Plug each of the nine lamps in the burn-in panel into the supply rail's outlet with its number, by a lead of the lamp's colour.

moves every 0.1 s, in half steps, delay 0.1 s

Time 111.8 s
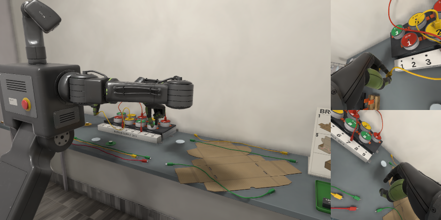C515 R488594529507600496550500587009t515530624i515564625m507543574r490540566l479539560e512542443 L393603615493599493489492401001t515464624i516442625m507456564r490458557l478459552e318564581

L508458517492508467500
L512474515492508467500
L515490514493506465500
L516508512493506465500
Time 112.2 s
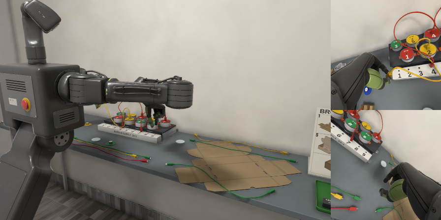C515 R488594529508600496549500587009t515530624i515564625m507543574r490540566l479539560e512542443 L397593618518598487481491402001t515464624i516442625m507456564r490458557l478459552e310562579

L521528508493508465500t501492497i501508497r499499499
L525542506493508465500m500500499
L527554505493506465500
L528560504493506465500t501490497i501509497l500500499
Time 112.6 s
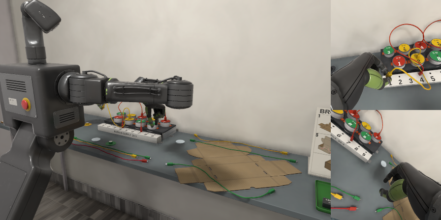C515 R488594529508600496549500587009t515530624i515564625m507543574r490540566l479539560e512542443 L402597620542589480473491404001t515464624i516442625m507456564r490457557l478459552e306567575

L529562502495508464500t501488497i502511497
L527562503493508465500t501487496i502513496m500499499
L520558503494506468500t502485495i503515495
L515552502496506472500t502487496i502513495
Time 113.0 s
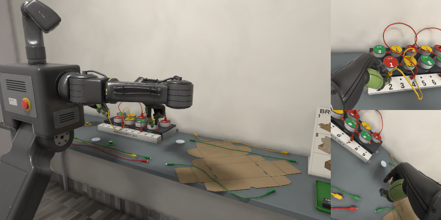C515 R488594530508600496550500587009t515530624i515564625m507543574r490540566l479539560e512542443 L410610621562574473466494406000t515464624i516442625m507455563r490457556l478459551e306576571

L509542501497504479500t502489497i502511496r500499499
L503530499497502486500t502487496i501513495e505510496
L501516498t502489496i501511496
L500504500501500498500t501493498i500506498
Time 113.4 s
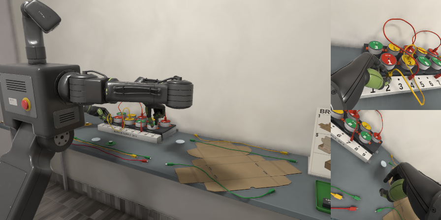C515 R488594530508600496549500587009t515530624i515564625m507543574r490540566l479539560e512542443 L412618622572561469462497407001t515464624i517442625m507455563r490457556l478459551e308582568

hold
Lm500500501
L498502499i501507498r500501501
L499506497496500495500
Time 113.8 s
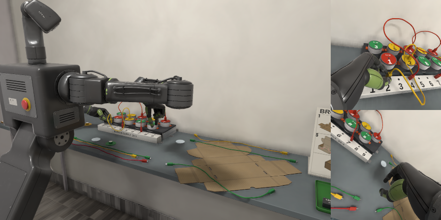C515 R488594529508600496549500587009t515530624i515564625m507543574r490540566l479539560e512542443 L413618622573561469462498407001t514465624i516442625m507455563r490457556l478459551e308582568

L499510497494500491500
L501512498
L500510500
L498510499
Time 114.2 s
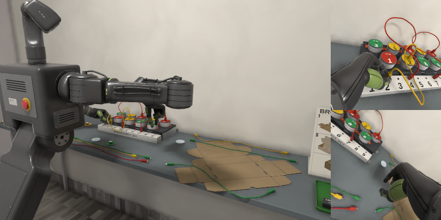C515 R488594530508600496550500587009t515530624i515564625m507543574r490540566l479539560e512542443 L413620621575557467462497407001t514464624i516442625m507455563r490458557l478459551e309584567

L498512499
hold
Lt501492497i501508497
Lt501490497i501510497r500499499
